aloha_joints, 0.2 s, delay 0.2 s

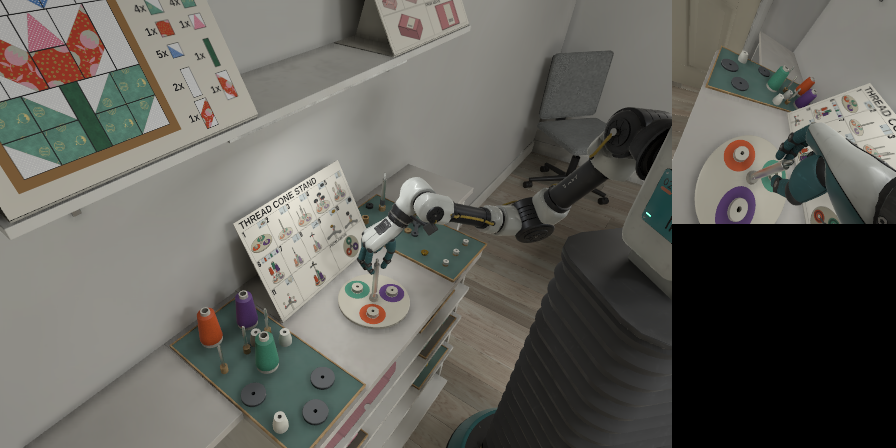R joints 9 22 103 27 -74 -7, 487 -324 135, 0 -1 -100, 98 20 0, 22, tips 15 28 124, 23 65 126, 6 65 126, -10 41 66, -22 40 58. Torso joints 458. Base. Camera 750 516 941, -14 -78 -61, -99 17 1
[0.160, 0.390, 1.795, 0.471, -1.297, -0.113, 0.23, 0.015, 0.028, 0.124, 0.023, 0.065, 0.126, 0.006, 0.065, 0.126, -0.010, 0.041, 0.066, -0.022, 0.040, 0.058, 0.458, 0.000, 0.000, 0.000]

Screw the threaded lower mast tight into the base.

[0.401, 0.500, 1.479, 1.062, -1.597, -1.063, 0.12, 0.015, 0.032, 0.124, 0.023, 0.058, 0.126, 0.006, 0.059, 0.126, -0.010, 0.040, 0.066, -0.021, 0.039, 0.059, 0.458, 0.000, 0.000, 0.000]
